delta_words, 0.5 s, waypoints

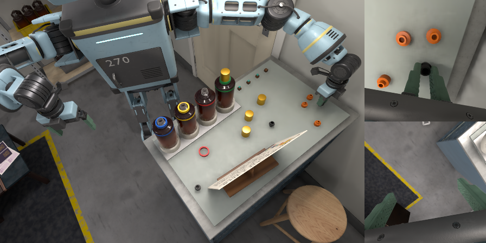R -457 623 376, 0 100 0, 99 0 13, 110. L 489 861 572, 0 100 0, 85 0 52, 17. Base. Camera 910, -12 85 51, 99 14 0

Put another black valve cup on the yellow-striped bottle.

R right 0 L left 176 up 94 near 24 tipaway 0 close 17 B500500500
